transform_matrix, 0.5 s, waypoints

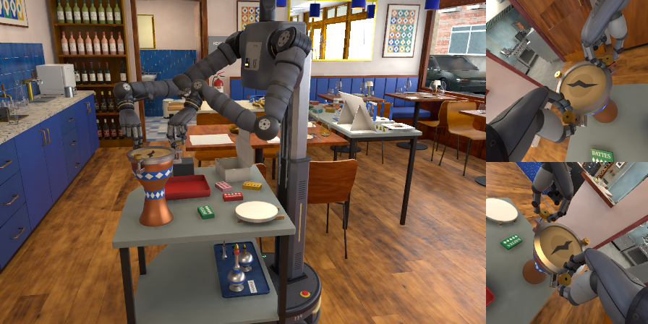R 621 -43 295, 0 0 -100, 0 100 0, 19, tips 15 30 124, 24 64 125, 7 64 125, -10 42 56, -22 42 51. L 486 76 311, 0 0 -100, -94 -35 0, 22, tips 14 -29 124, 24 -66 125, 7 -65 125, -10 -42 57, -21 -41 52. Base. Camera 922 1419 666, -45 -84 -30, -88 47 0
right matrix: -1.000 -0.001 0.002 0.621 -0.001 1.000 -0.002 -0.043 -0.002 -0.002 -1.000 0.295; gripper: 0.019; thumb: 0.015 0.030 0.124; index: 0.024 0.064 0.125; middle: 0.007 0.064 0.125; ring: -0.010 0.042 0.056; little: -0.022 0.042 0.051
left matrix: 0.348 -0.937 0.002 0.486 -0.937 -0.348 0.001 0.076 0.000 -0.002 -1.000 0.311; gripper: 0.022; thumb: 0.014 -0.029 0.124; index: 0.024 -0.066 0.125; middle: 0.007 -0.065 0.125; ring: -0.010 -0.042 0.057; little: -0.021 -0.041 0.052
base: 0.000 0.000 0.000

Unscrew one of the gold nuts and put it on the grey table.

right matrix: -1.000 -0.001 0.002 0.621 -0.001 1.000 -0.002 -0.044 -0.002 -0.002 -1.000 0.295; gripper: 0.004; thumb: 0.017 0.047 0.118; index: 0.022 0.054 0.122; middle: 0.006 0.057 0.123; ring: -0.011 0.043 0.056; little: -0.021 0.041 0.052
left matrix: 0.347 -0.938 0.001 0.486 -0.938 -0.347 0.002 0.076 -0.002 -0.002 -1.000 0.315; gripper: 0.006; thumb: 0.015 -0.034 0.123; index: 0.024 -0.062 0.125; middle: 0.007 -0.063 0.125; ring: -0.010 -0.042 0.058; little: -0.021 -0.041 0.053
